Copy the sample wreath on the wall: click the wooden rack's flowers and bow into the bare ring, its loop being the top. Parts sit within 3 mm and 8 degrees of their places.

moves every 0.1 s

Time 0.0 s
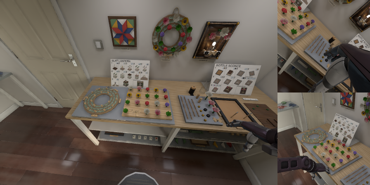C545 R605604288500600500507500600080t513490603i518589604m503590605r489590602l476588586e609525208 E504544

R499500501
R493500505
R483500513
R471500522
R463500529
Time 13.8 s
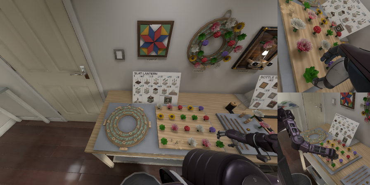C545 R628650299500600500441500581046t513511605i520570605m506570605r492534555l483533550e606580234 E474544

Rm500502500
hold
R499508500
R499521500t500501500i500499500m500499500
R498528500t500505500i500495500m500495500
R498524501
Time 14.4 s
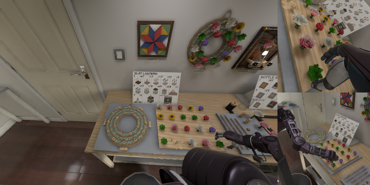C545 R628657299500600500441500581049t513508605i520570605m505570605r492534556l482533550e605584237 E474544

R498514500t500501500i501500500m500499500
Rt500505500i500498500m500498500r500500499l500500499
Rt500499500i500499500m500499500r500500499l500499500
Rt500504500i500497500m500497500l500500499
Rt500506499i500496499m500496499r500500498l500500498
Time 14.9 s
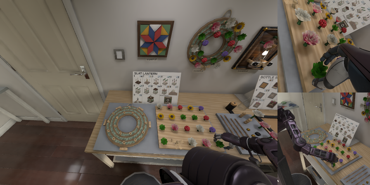C545 R628660298500600500441500581042t513512605i520567605m505566605r492534555l482533550e604586238 E474544

R499500501t500507499l501500498
Ri500496500m500496499r500500498l501500498
Rt500506499r500500498l501500498
Rr500500498
Rr500500498l500500498
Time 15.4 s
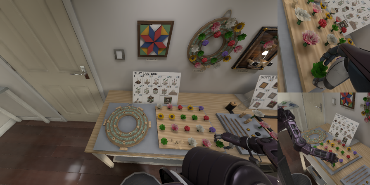C545 R628660299500600500441500581039t513513604i520565605m505565605r492534552l483533546e604586238 E474544

hold
R499496500
R499486500r500501499l500501499
R498473500e506481491
R498462500e508474488
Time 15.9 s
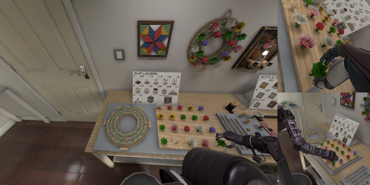C545 R628654298500600500441500581039t513513604i520565606m505565605r492534550l482534545e605583236 E474544

R496457501e507472488
R491457503t501507500r500501499e505473487
R482461506e503474487
R470471510
R459482514
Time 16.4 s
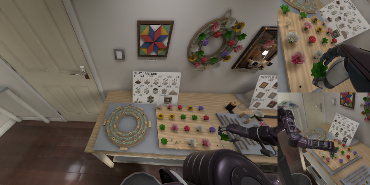C545 R621636301500600499441501581039t513513605i520565606m505565605r492535549l482534545e607570230 E474544

R449492517
R443497519
R440499520501500501500
R439500521
R439500521
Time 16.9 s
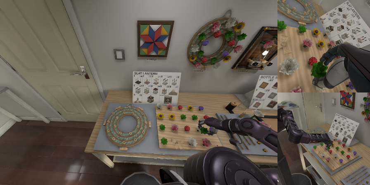C545 R594635310500600500442500581039t513513605i520565606m505565605r492535549l482534545e609563232 E474544

R439499521500500500500
R438499520e506482544
R437500519500500501500
R436500519e500516537
R437499520e497527537
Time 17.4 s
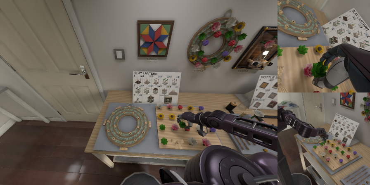C545 R565635319500600499441501581039t513513605i520565606m505565605r492535549l482534545e612558251 E474544

R439499521e494522546
R439499521e491507559
R440499521e484493571
R439499521e475485578
R439499520e466485577
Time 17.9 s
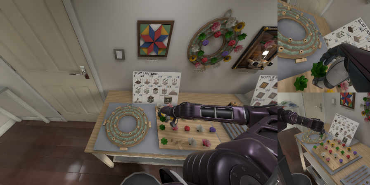C545 R537635329500600500441501581039t513513605i520565606m505565605r492535549l482534545e606561280 E474544

R439500519
R438500519
R438500519
R439499519
R439499519
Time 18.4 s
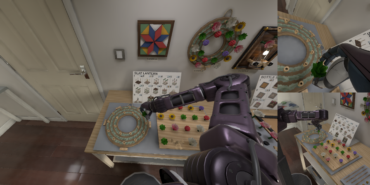C545 R509635338500600499442501581039t513513605i520565606m505565605r492535549l482534545e582556311 E474544

R439499519e451515530
R439499519
R441499518
R440498519
R440500519t502507499i499496499m500497500
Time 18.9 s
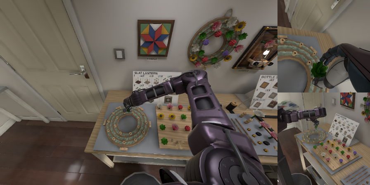C545 R480635348500600499442501581039t513513605i520565606m505565605r492535549l482534545e557560324 E474544

R440500519
R443499518e444501507
R448500516
R455503514t499507499
R462510512
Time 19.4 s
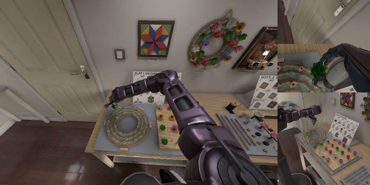C545 R455637356500600499442501581039t514513605i520565605m505565605r492535549l482534545e531562327 E474544

R471519510
R481525507
R491525503
R497519501
R500510499
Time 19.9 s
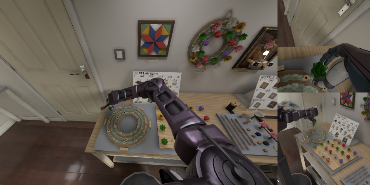C545 R448646358500600499442501581039t513513605i520565605m505565605r492535549l482534545e520571324 E474544

R500504499
hold
hold
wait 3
R501499498
hold
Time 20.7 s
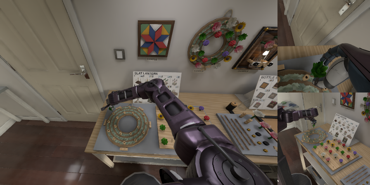C545 R448647358500600500442500581039t513513605i520565605m505565605r492535549l482534545e520572324 E474544

R501499498
hold
hold
R500501498
R500508498e496502499
R500515498
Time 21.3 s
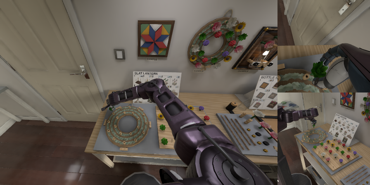C545 R449648358500600500442500581039t513513605i520565605m505565605r492535549l482534545e520572324 E474544

R500516498
R500513498
R499510499
R499508498
R499505499
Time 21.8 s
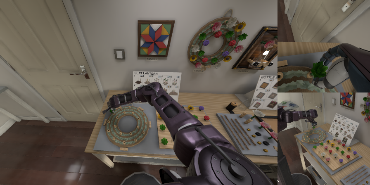C545 R449654358500600500442500581039t513513605i520565605m505565605r492535549l482534545e518576323 E474544

hold
hold
hold
R500501498t500509499i500495500m500495499
R500503499t501518496i499491499m500491498
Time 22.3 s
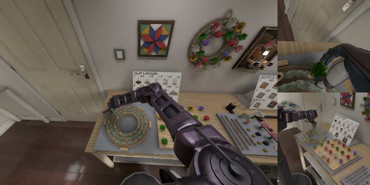C545 R449655358500600500442500581038t513514605i520565605m505565605r492535549l482534545e518576322 E474544

R499505499t502527492i499486497m499487496
R499505498r499501499l500501499
R499506498t502527492i498485497m500486496r499501498
R500509498t502528492l500501499
R500511499
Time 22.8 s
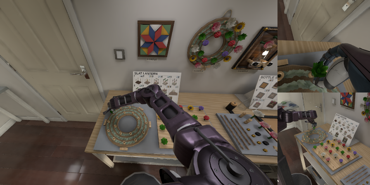C545 R448657359499600500442499581036t513514604i520564605m505564605r491536547l482535543e517578322 E474544

R500513499
hold
R500512499
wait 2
R500503499
R500495499
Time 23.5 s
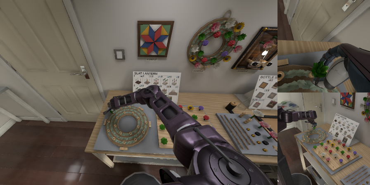C544 R448657359499600500442499581036t512514604i520564605m505563604r491536547l482535543e517578323 E474544

R499494499
hold
R500496498
hold
hold
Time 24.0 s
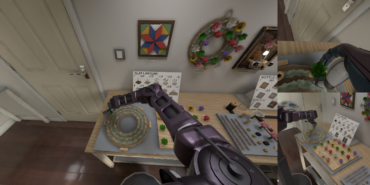C545 R449656358500600500442500581036t513514604i520563605m505563605r491536547l482535543e518577322 E474544

R500501499t502526493i499487497m499488496
R500502499t501512498i500494499m500495499
Rt500499500i500501500m500501500
Rt500497500i500503500m501503500
R500495498t500496500i499504500m500504500
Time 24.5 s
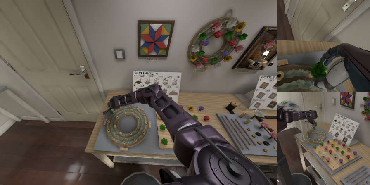C545 R449656358500600500442500581040t513512605i520565605m505565605r491536547l482535543e518578322 E474544

R500489498m500502500r500500501l500500501
R500480499t500496500i500503500m500503500e504484505
R503473499t500499500i500501500m500501500r500500503e508479507
R513470500m500501500r500498504l501498503e519476509
R527473501500501500500t500501500r500499503l500499503e532479509
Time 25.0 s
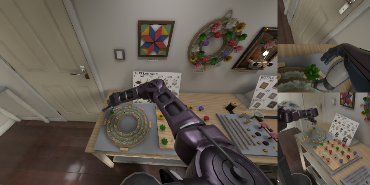C545 R451647358500600500442500581047t513508605i519569605m505568605r491535550l482534545e522571325 E474544

R541483502500502500500t500501500r500498503l501498503e542485507
R551492503500503500500t500501500r500499503l501499503e547490504
R558499503500503500500e552494500
R561500504500503499500r500500502e552493497
R561500504499503499500l500500501
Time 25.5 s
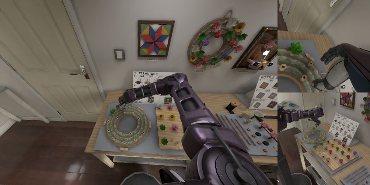C545 R474643360500600500445499584046t513509605i519569605m505568605r491534555l482533549e544566326 E474544

R561500504499504500500
R561499504500504500500
R562500504500503500500
R562500504500503499500e545491482
R562500504500503500500e542492480
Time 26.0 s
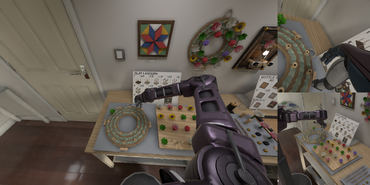C545 R501643362500600500449500586046t513509605i519569605m505568605r491534555l482533550e568563319 E474544

R561499504500503500500e540490478
R562499504500504500500e538494476
R561499504500504499500e535497475
R562500504500504499500
R562500505500503500500
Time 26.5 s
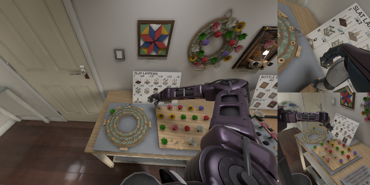C545 R533643365500600500455500589046t513509605i519569605m505568605r491534555l482533550e585560308 E474544

R562499505500503500500e525499475
R562500505500503500500e522501476
R562499505500504499500
R561500505500504499500
R560499504500503499500
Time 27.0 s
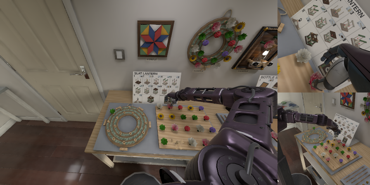C545 R563643368500600500460500592046t513509605i519569605m505568605r491534555l482533550e595560298 E474544

R557500504500503500500
R551500503
R541506503500502500500
R531512502
R518517501501501499500
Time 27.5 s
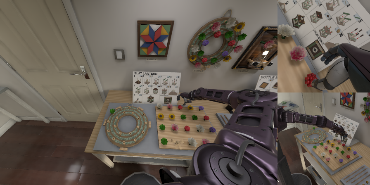C545 R586646370499600499464500593046t513509605i519569605m505568605r491534555l482533550e597562295 E474544

R509516500
R502510500
R500504499
hold
hold
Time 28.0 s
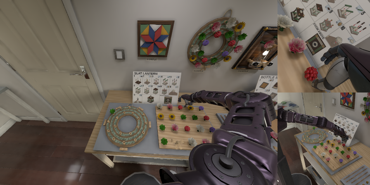C545 R589650370500600500464500593046t513509605i519569605m505568605r491534555l482533550e595565297 E474544

hold
hold
hold
R497498500
hold
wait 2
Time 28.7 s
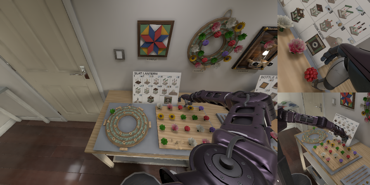C545 R589650370500600500464500593046t513509605i519569605m505568605r491534555l482533550e595565297 E474544

R498512499
R498524499t500505500i500495500m500495500e492522505
R498528499e490525506
R499521499t500505500e493521502
R499510499500500500500t500503500
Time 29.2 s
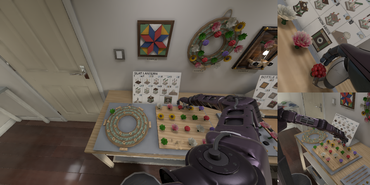C545 R588659370500600500464500593037t513514605i519564605m505564605r491534555l482533550e592572298 E474544

Rt500507499i500497500m500497500r500500498l500500498
Rt500502500i500499500m500499500r501500500l500501500
Rt500506499i500497500m500496499r500500499l500501499
Rt500505499r500500498l501500498
Rt500506499i500496499m500496499l501500498
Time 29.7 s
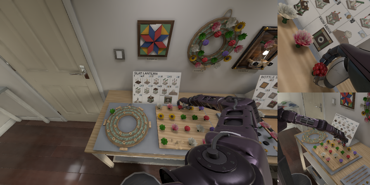C545 R588660370500600500464500593032t513517604i520562605m505563605r492534553l482533548e592573298 E474544

Rm500496499r500500498l500500498
Rr500500498l500500498
Ri500498500r500500498
hold
hold
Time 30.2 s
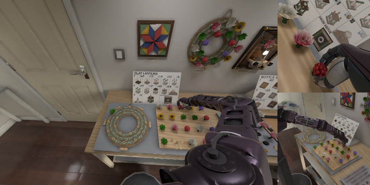C545 R588660370500600500464500593032t513517604i520562605m505562605r492533551l482533546e592573298 E474544

R499487499t501506499r500501499l500501499
R499473500
R499460500
R497456499
R491456498t500506499r500501499
